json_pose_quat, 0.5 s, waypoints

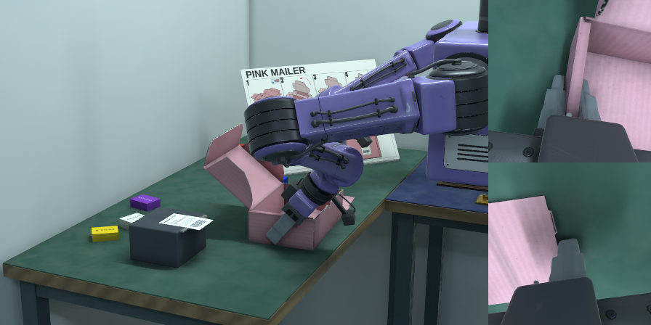R 439 -291 16, 0 0 -100, 2 -100 0, 0. L 442 70 24, 62 1 -78, 2 -100 0, 14. Base. Camera -124 1537 632, 38 -88 -28, -92 -40 -1
{"right": {"position": [0.439, -0.291, 0.016], "rotation": [0.002, -1.000, -0.010, -0.002], "gripper": 0.000}, "left": {"position": [0.442, 0.070, 0.024], "rotation": [0.003, -0.943, -0.010, -0.331], "gripper": 0.014}, "base": [0.000, 0.000, 0.000]}

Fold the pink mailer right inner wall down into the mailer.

{"right": {"position": [0.441, -0.286, 0.009], "rotation": [0.001, -1.000, -0.014, 0.002]}, "left": {"position": [0.446, 0.070, 0.013], "rotation": [0.004, -0.940, -0.009, -0.342], "gripper": 0.010}}
